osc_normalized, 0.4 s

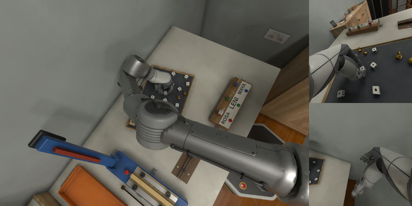R 623 -40 461, 0 0 -100, 100 0 0, 104, tips 9 -10 133, 25 112 135, 7 113 135, -11 113 131. L 616 260 25, -12 8 -99, 57 82 0, 5, tips 16 -35 135, 17 -64 136, 7 -47 80, -11 -44 71. Camera 331 442 778, 34 -12 -93, -63 -77 -13

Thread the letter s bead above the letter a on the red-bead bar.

[0.000, 0.000, 0.000, 0.000, 0.000, 0.000, -1.00, 0.000, 0.000, 0.000, 0.000, 0.000, 0.000, 0.000, 0.000, 0.000, 0.000, 0.000, 0.000, 0.002, -0.003, -0.002, 0.000, 0.000, 0.000, 1.00, 0.001, -0.039, -0.012, 0.001, 0.030, -0.013, 0.000, 0.001, -0.022, 0.000, -0.002, -0.017]
